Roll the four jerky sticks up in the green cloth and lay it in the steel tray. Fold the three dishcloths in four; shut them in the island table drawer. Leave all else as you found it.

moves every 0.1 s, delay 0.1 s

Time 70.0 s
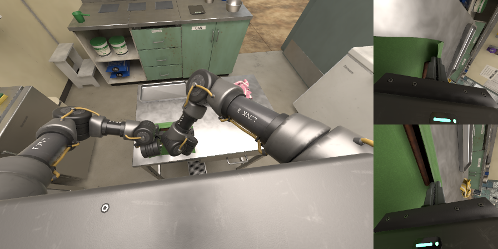C561 R495666340491563577493423563002e516573321 L457666336491564577493423563002e402597302 E493560

R501502496495500499510e512499507 L501501496496500499510
R501501498497500500507e508499505 L500501498497500500507
hold
hold
hold
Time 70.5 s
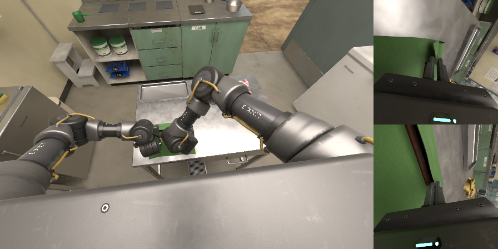C561 R495666339492567574493426567002e519573323 L457666335491567574493426567008e400599299 E493560

hold
hold
R500500500500500500497
R500500500500500500507 L500500500500500500507
hold
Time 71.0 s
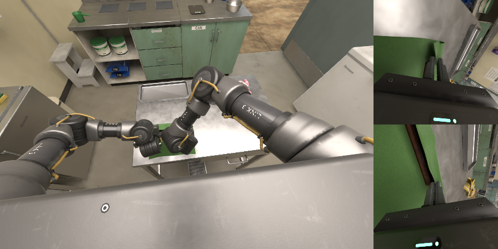C561 R495666339492567574493426566002e519573323 L457666335491567574493426567008e400599299 E493560

R500500500
hold
R500500500500500500507 L501499500500500500507
hold
L500500499
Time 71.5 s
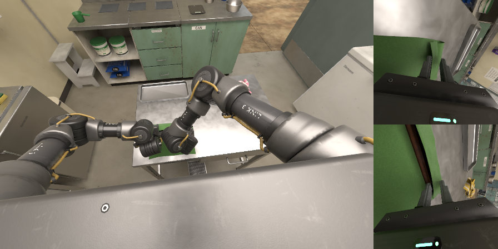C561 R495666339492567574493426566022e519573323 L457666335491567574493426567022e400600299 E493560

hold
hold
hold
R501498494e492497497 L502498494
R501497488499500500500e486494494 L502497489499500499500
R501495486498500500500e485492493 L501496486
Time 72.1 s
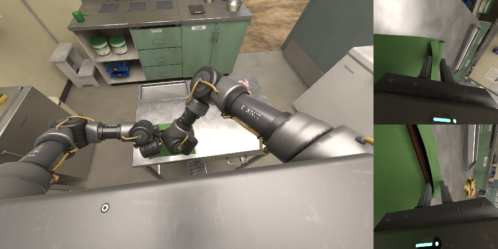C561 R495665337492567574493426567022e516572321 L457665333492568573493426567022e398604295 E493560

R501495487e485491494 L500495489499501499500
R501495491498500499500e489491496 L500495492498501500500
R502495495497500499503 L502494495498500500506
R506495498493500500500 L505494496495500499500
R511493500489500501503e540483528 L504493499493501499512
